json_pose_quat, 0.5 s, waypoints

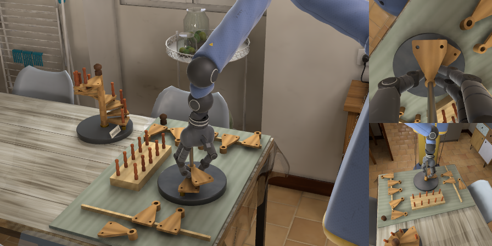R 673 -13 843, 14 -3 -99, 55 83 5, 25, tips 0 -24 176, 15 25 178, -15 21 178. Base. Camera -166 1087 1735, 55 -69 -46, -79 -61 -3
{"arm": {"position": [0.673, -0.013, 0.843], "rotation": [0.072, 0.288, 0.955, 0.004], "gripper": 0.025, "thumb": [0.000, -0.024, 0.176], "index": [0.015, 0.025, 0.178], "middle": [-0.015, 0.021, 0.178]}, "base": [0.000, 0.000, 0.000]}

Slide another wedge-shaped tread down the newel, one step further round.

{"arm": {"position": [0.673, -0.012, 0.840], "gripper": 0.010, "thumb": [0.000, -0.020, 0.175], "index": [0.015, 0.019, 0.177], "middle": [-0.015, 0.019, 0.178]}}
